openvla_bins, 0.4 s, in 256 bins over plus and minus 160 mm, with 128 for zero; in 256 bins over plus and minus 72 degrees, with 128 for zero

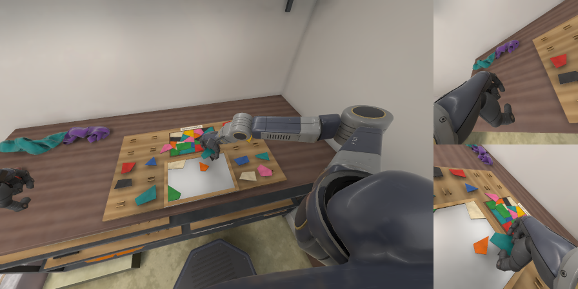R -37 39 638, -13 73 67, -68 -56 48, 22, tips 16 21 107, 17 71 107, 6 44 73, -10 40 65, -21 39 58. L -526 143 411, 0 65 76, 51 65 -56, 18, tips 16 -23 106, 17 -70 107, 6 -44 74, -10 -40 66, -21 -39 60. Base. Camera 1415, 0 -65 -76

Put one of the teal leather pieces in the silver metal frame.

128 128 128 128 128 128 56 128 128 128 128 128 128 128 128 128 128 128 128 128 128 128 128 128 128 128 128 128 49 128 128 128 128 128 128 128 128 128 128 128 128 128 128 128 128 128 116
